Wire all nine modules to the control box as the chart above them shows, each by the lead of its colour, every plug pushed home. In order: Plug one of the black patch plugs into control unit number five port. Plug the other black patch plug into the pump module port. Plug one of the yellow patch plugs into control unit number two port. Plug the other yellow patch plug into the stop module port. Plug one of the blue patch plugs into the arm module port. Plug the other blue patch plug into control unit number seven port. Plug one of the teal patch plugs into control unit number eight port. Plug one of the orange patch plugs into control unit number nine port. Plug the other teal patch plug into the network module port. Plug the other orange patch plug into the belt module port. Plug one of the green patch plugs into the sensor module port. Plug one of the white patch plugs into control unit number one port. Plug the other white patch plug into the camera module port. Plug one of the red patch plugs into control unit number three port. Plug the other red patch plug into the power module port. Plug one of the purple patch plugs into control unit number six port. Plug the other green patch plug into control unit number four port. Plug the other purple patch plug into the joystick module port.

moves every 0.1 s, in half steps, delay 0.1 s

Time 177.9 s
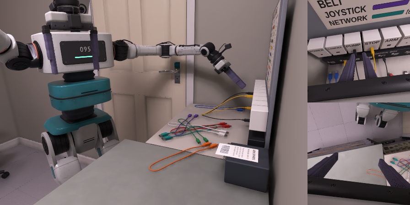C516 R434517416500600500573500568128e366461387 L613554502563570468455500411023e517507575

L529498607502498501500
L528504605
L526516598500498500500
L519550573500498500503
L511586541
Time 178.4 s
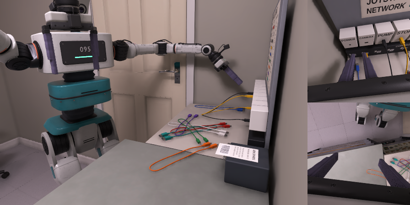C516 R434517416500600500573500568128e366461387 L620556530563571468456500410023e511503584

L506604516
L502604505
L500586500
L500562500
L500534500
